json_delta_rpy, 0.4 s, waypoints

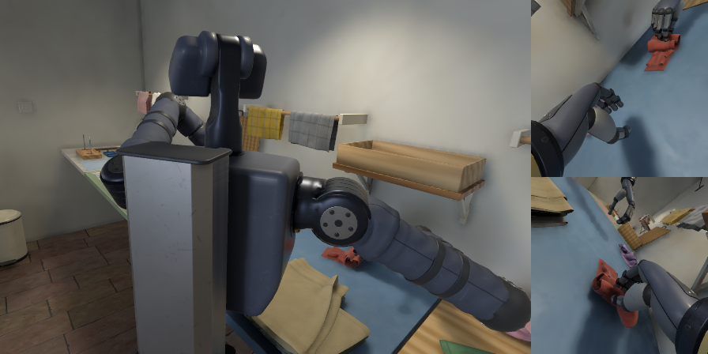R 502 -320 44, 37 23 -90, 40 84 38, 7, tips 15 35 126, 22 58 126, 3 55 127, -13 49 122, -28 51 109. L 551 15 103, 11 -14 -98, -59 79 -18, 40, tips 15 -19 124, 21 -74 126, 4 -74 125, -12 -75 122, -28 -77 109. Base. Camera -454 -217 556, 93 24 -27, 27 -96 5

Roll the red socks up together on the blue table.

{"right": {"position": {"x": 3.4, "y": 13.3, "z": 14.0}, "rotation": {"roll": -14.2, "pitch": 1.1, "yaw": 1.3}, "grip": 0.00, "thumb": {"thumb_x": 0.5, "thumb_y": 6.2, "thumb_z": -1.7}, "index": {"index_x": -0.2, "index_y": -2.0, "index_z": -0.5}, "middle": {"middle_x": 0.5, "middle_y": -2.0, "middle_z": -1.4}, "ring": {"ring_x": 0.0, "ring_y": -0.3, "ring_z": -0.1}, "little": {"little_x": 0.1, "little_y": -0.2, "little_z": 0.0}}, "left": {"thumb": {"thumb_x": 0.0, "thumb_y": 0.3, "thumb_z": 0.0}, "index": {"index_x": 0.0, "index_y": -0.1, "index_z": 0.0}, "middle": {"middle_x": 0.0, "middle_y": -0.1, "middle_z": 0.0}, "ring": {"ring_x": 0.0, "ring_y": -0.6, "ring_z": 0.3}, "little": {"little_x": 0.1, "little_y": -0.1, "little_z": 0.0}}}
